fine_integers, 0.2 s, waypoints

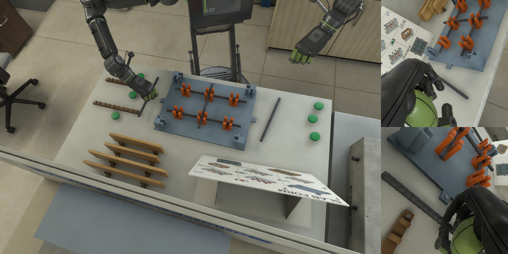R 373 -373 16, 15 -5 -99, 36 93 0, 0, tips 18 36 105, 19 57 107, 7 43 67, -10 40 59, -21 40 54. L 405 253 195, 0 1 -100, -49 87 0, 12, tips 17 -28 106, 17 -67 108, 6 -44 74, -10 -40 66, -22 -39 59. Base. Camera 995 -144 916, -45 -5 -89, 8 99 -9
37314,-37279,1642,5424,29355,-402,0,1782,3583,10537,1853,5686,10734,678,4334,6710,-950,4025,5941,-2087,4001,5389,40535,25263,19473,-7867,30361,64,1243,1726,-2764,10642,1726,-6660,10792,601,-4353,7422,-969,-4025,6585,-2161,-3874,5949,0,0,0

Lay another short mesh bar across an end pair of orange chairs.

37870,-35620,5719,5446,29406,-397,0,1990,5234,9572,2266,3898,9469,677,4333,6411,-955,4077,5767,-2091,4045,5193,40480,25293,19486,-7867,30356,51,1265,1727,-2734,10619,1722,-6638,10788,598,-4369,7451,-976,-4109,6508,-2142,-3873,5958,5,5,0
